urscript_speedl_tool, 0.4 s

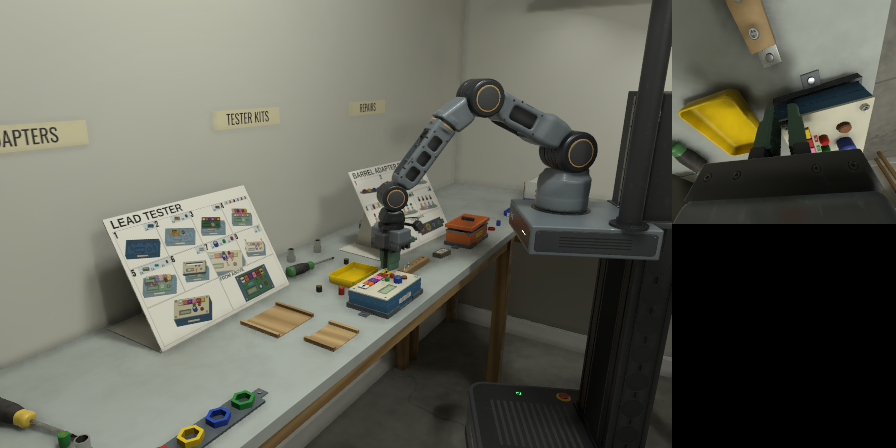R 143 481 1269, -1 100 -3, 71 -1 -70, 13. Base. Camera 540, 0 28 96, 100 1 0

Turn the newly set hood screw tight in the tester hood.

speedl(in_tool([-0.012, -0.026, -0.002, -0.02, -0.01, -2.13]), a=5)
rq_move(255)
set_base([0.000, 0.000, 0.000])
